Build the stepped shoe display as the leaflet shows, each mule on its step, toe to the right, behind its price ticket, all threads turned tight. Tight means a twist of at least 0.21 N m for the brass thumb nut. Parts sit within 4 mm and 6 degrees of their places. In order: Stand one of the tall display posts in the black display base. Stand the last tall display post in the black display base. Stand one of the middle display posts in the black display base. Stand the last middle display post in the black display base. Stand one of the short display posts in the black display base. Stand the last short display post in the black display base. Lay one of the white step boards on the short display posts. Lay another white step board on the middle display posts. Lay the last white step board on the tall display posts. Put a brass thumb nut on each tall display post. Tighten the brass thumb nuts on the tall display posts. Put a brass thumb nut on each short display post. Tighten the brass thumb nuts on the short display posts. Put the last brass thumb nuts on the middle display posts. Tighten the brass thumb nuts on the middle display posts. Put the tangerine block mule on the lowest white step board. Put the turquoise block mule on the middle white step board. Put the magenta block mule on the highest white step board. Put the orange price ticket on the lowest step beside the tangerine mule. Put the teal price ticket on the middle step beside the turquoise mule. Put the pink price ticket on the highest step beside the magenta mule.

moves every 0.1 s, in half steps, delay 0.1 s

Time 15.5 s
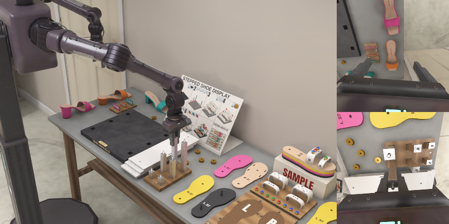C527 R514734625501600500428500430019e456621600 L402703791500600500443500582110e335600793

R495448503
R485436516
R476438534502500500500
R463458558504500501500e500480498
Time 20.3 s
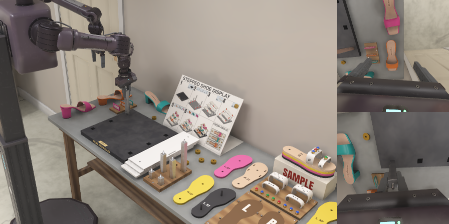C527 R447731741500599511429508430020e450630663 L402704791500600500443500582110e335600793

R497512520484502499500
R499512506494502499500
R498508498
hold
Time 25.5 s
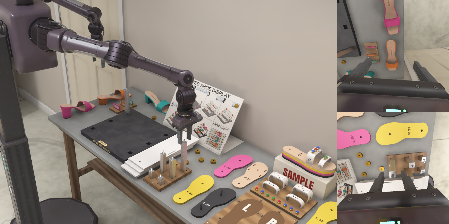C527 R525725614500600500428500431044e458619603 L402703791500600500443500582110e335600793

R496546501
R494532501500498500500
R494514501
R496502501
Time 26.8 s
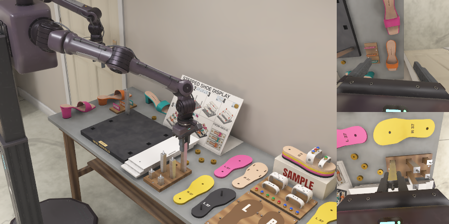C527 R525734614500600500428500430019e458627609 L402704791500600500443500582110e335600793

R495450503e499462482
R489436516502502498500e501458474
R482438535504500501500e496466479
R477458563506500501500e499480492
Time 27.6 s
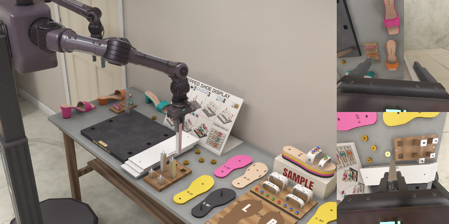C527 R518720635500600506428505431019e457616601 L402704791500600500443500582110e335600793

R464490599510500500500
R464492599510500500500
R466492600510500500500
R466492600510500500500
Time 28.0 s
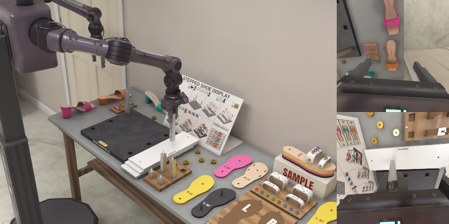C527 R511719657500599514428510431019e458617604 L402704791500600500443500582110e335600793

R468494598510498500500e511506541
R470510586510498500500e512508545
R476524569508500499500
R483536540
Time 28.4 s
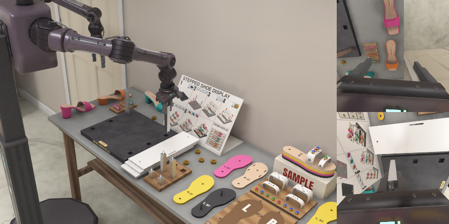C527 R504720678500598521429515431019e460618611 L402704791500600500443500582110e335600793

R491538515502500500500
R498524502
hold
hold
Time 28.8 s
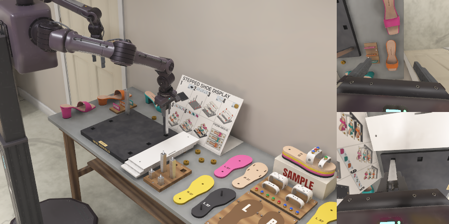C527 R503727681500598522429515432019e460622615 L402704791500600500443500582110e335600793

hold
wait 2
R496498499
R496498501
hold
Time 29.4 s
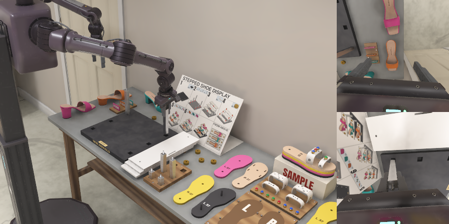C527 R503727681500598522429515432019e460622615 L402704791500600500443500582110e335600793

hold
hold
R499506496
R499514494500500498500
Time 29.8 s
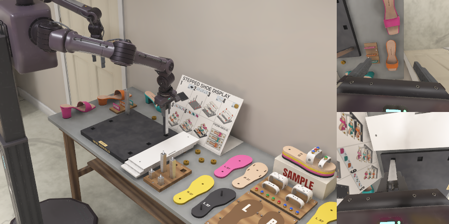C527 R503727682500598522429515432019e460622615 L402704791500600500443500582110e335600793

R499512496
R498504498
R497500495
R497500495
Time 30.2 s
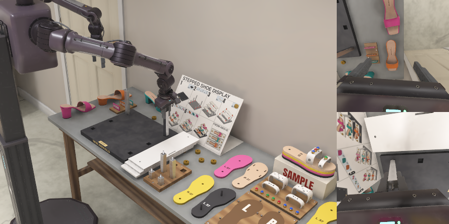C527 R503729681501597522429516432019e460623615 L402704791500600500443500582110e335600793

R497502508490500500500
R498506522478500500500
R498510532471500501500
R498512532471500501500
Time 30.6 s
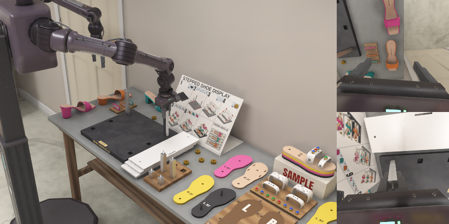C527 R503731684500599512429509430020e461624623 L402703791500600500443500582110e335600793

R496512522482500499500
R494510509492500499500
R496506499
hold
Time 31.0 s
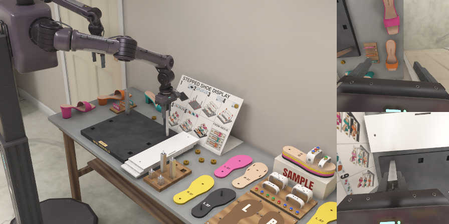C527 R503734688500600499429500430019e460626639 L402704791500600500443500582110e335600793

hold
hold
R498500500500500500521
hold
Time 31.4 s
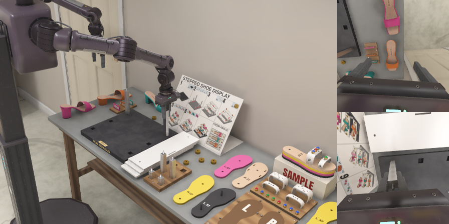C527 R503734688500600500429500430019e459627639 L402704791500600500443500582110e335600793

hold
hold
hold
hold
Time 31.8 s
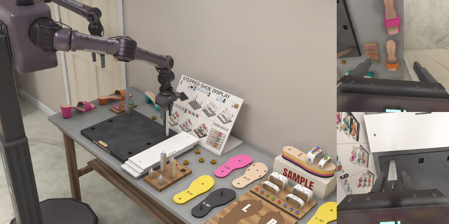C527 R503734688500600500429500430040e459627640 L402704791500600500443500582110e335600793

R496492497
R496470497
R497444495500500500504
R496424487
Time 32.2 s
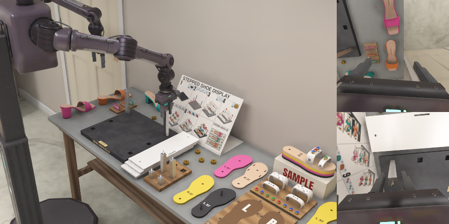C527 R503730688500600500429500430040e460625638 L402704791500600500443500582110e335600793

R497420473
R497446447
R496480422
R495506404e493490428
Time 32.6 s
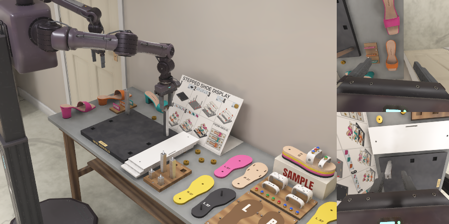C527 R503717680500600500429500430044e462617627 L402704791500600500443500582110e335600793

R494520395
R493526393
R493526393500502500500
R495524393
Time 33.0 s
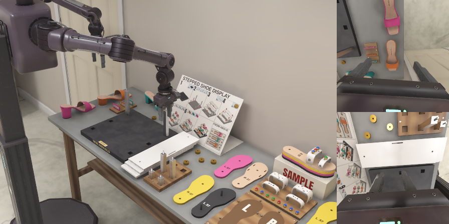C527 R502721657500600500429500430044e460616609 L402704791500600500443500582110e335600793

R495524393
R494524395
R494524395
R494524397
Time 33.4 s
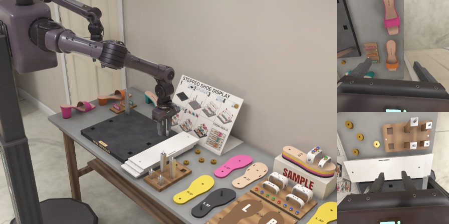C527 R502727634500600500428500430044e454617595 L402704791500600500443500582110e335600793

R493524401
R495524424
R495522448
R496512475
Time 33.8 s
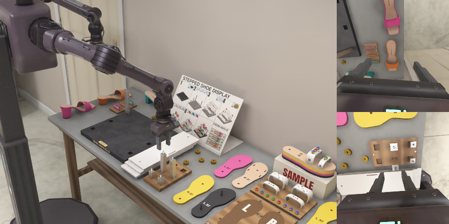C527 R502733615500600500428500430044e449618586 L402703791500600500443500582110e335600793

hold
hold
hold
hold
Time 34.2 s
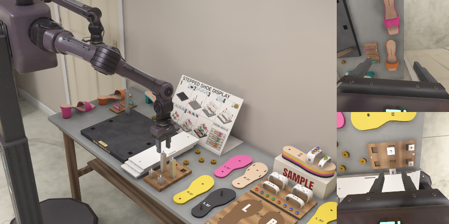C527 R502734613500600500428500430044e449618585 L402704791500600500443500582110e335600793

hold
R498516500e509506516
R498536502e515512527
R498550502e515520531
R496554501
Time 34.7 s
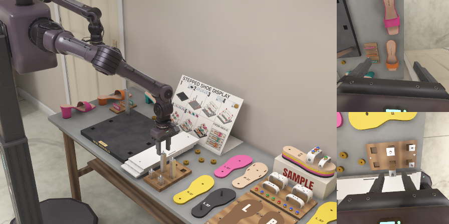C527 R502738613500600500428500430044e450619587 L402703791500600500443500582110e335600793

R496546501
R498532502
R498516500
hold
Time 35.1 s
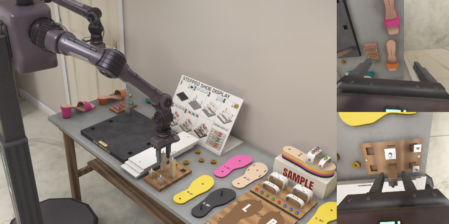C527 R501749613500600500428500430044e452625593 L402704791500600500443500582110e335600793

hold
R496498499500500500460
R496498499500500500460
R498498502500500500460
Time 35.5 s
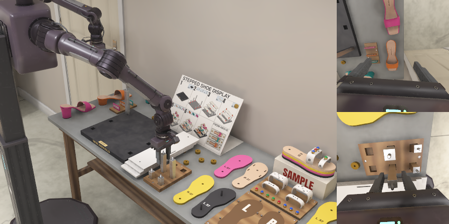C527 R501749613500600500428500430044e452625593 L402703791500600500443500582110e335600793

hold
R496496499500500498471
R496496499
R498494500
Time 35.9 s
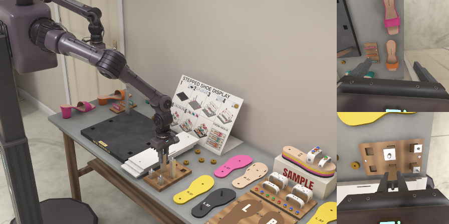C527 R501749613501600500428501430019e452625593 L402704791500600500443500582110e335600793

R498472502
R495448503
R487436516
R472440534502500500500
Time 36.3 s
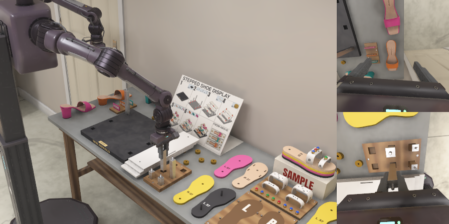C527 R501742614501600500428501430019e451622589 L402704791500600500443500582110e335600793

R458458555504500501500
R449480572504500501500
R443492583504500501500e508496512
R438496588506500501500
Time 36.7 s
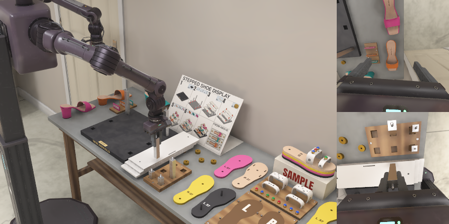C527 R492735627501600503428502431019e448618585 L402703791500600500443500582110e335600793

R438496588506500501500
R436496588506500501500
R436494586506500499500
R436496588506500499500e522508538
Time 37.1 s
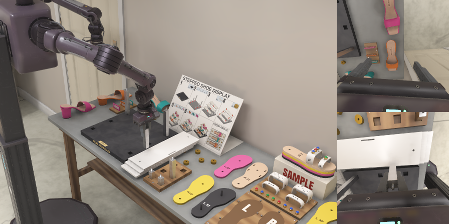C527 R478734646500600507428505431019e450619588 L402704791500600500443500582110e335600793

R436496588506500501500
R438496588506500501500
R438496586506500501500
R438496586506500499500
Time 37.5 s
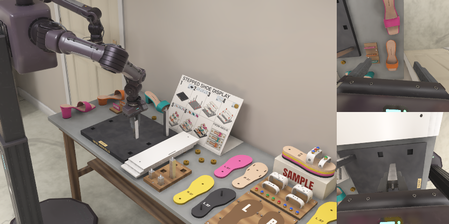C527 R464734665500599511428508431019e454621596 L402704791500600500443500582110e335600793

R438496586506500499500e521516565
R436496588506498499500
R438494586
R438496586506500501500
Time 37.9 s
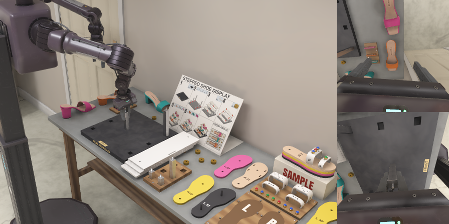C527 R451733685501599515428511431019e458625609 L402704791500600500443500582110e335600793

R438496586506500501500
R438496585506500499500e501520586
R438494586506500499500e496518589
R441498583506500499500e491520584
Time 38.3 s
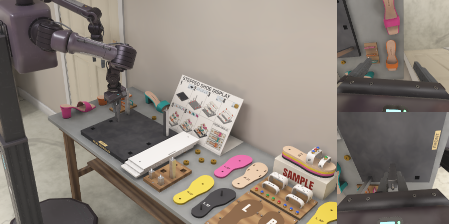C527 R437733704501598519428514432019e460630626 L402704791500600500443500582110e335600793

R446510574
R455524561504500501500
R471536538504500501500
R488540512
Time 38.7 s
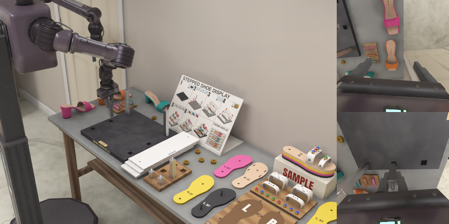C527 R426736720501598522428515432019e456636642 L402704791500600500443500582110e335600793

R498526500
hold
hold
hold
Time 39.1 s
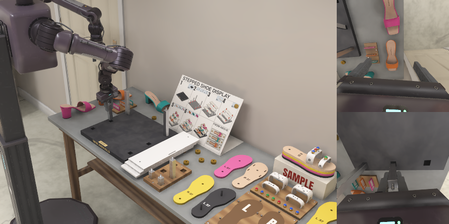C527 R425741721501597522428516432019e454639645 L402704791500600500443500582110e335600793

hold
hold
R501498496
hold
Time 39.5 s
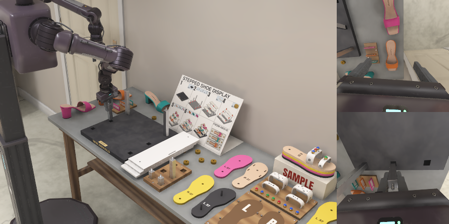C527 R425741721501597522428516432019e454639645 L402704791500600500443500582110e335600793

R501500496
hold
hold
hold
R501504496
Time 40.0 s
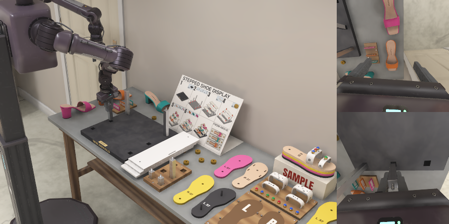C527 R426741721501597522428516432019e454639645 L402704791500600500443500582110e335600793

R501512496
R498512498
R498506498
R499502494
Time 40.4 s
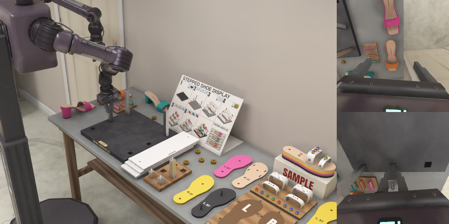C527 R426744721501598522428516432019e454640645 L402704791500600500443500582110e335600793

R499502492498498500500
R498504500490498500500
R499508508478500500500
R500514514471500501500
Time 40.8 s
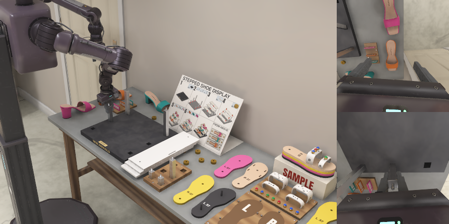C527 R426744721500599517429512431019e453640647 L402704791500600500443500582110e335600793

R500514514471500501500
R499514508482500499500
R498514502494500499500
R500508498
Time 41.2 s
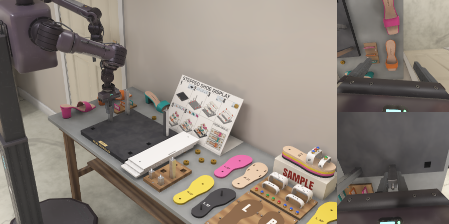C527 R425748724500600500429500430019e446642662 L402704792500600500443500582110e335600793

hold
hold
hold
hold
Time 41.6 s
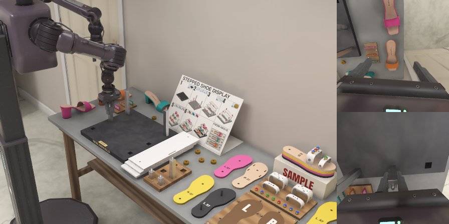C527 R426749724500600500429500430019e445643662 L402704791500600500443500582110e335600793

hold
R499498496500500500521
R499498496
hold
hold
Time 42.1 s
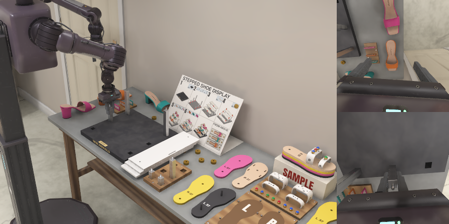C527 R426749724500600500429500430019e445643662 L402704791500600500443500582110e335600793

hold
hold
R500484498
R500458498
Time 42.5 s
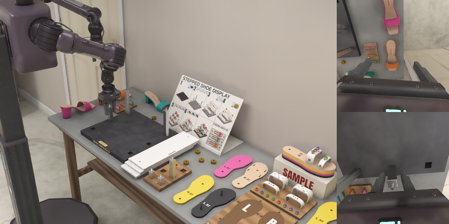C527 R426749724500600500429500430040e445643662 L402704791500600500443500582110e335600793

R506440489500500500504e522466490
R515434472e531460475
R529446452
R542472432
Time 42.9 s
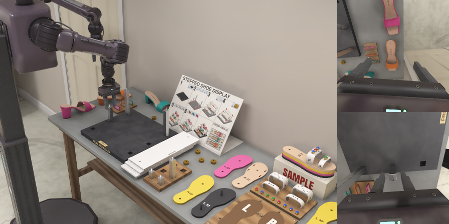C527 R427738722500600500429500430040e450636659 L402704791500600500443500582110e335600793

R553492420
R558498413
R558500411
R559500409e517476416
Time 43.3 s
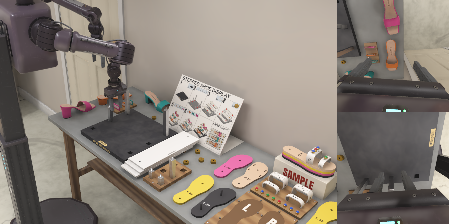C527 R437734708500600500429500430044e457632642 L402704791500600500443500582110e335600793

R558498411
R558498411500502500500
R558500411
R560500411
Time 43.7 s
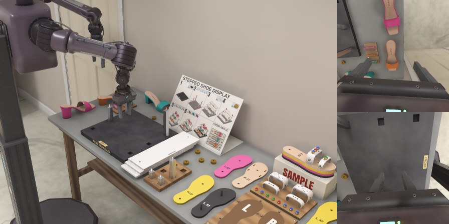C527 R452734687500600500429500430044e460628622 L402704791500600500443500582110e335600793

R560498411
R558498411e487478435
R558498413e486478443
R558498413e483486448
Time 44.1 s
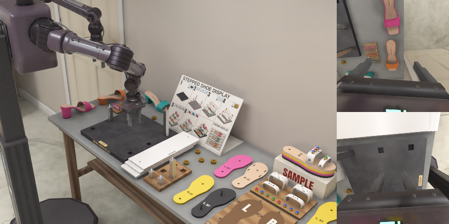C527 R466734667500600500428500430044e458623605 L402704791500600500443500582110e335600793

R558498411e482484452
R557500411
R558500413
R558498413
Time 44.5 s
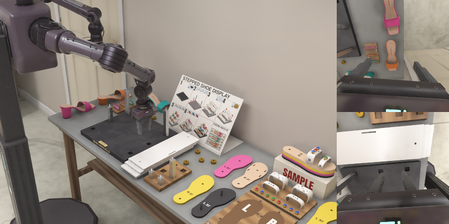C527 R479734648500600500428500430044e454620594 L402704791500600500443500582110e335600793

R558498415
R558498415
R558498413
R556498412
